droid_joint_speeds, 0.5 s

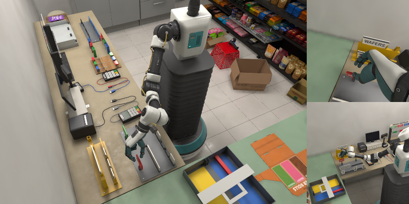R joints 34 25 80 -12 -82 88, 584 -509 138, 46 2 -89, 4 -100 0, 22, tips 15 28 124, 24 65 125, 7 65 125, -10 40 66, -22 39 60. Torso joints 357. Base. Camera 1100 -596 1139, -63 20 -75, 31 95 0

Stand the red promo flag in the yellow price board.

[0.09, -0.12, -0.08, -0.08, 0.04, -0.07, 0.77, 0.000, 0.000, 0.000, 0.000, 0.000, 0.000, 0.000, 0.000, 0.000, 0.000, 0.000, 0.000, 0.000, 0.000, 0.000, 0.000, 0.000, 0.000, -0.060]
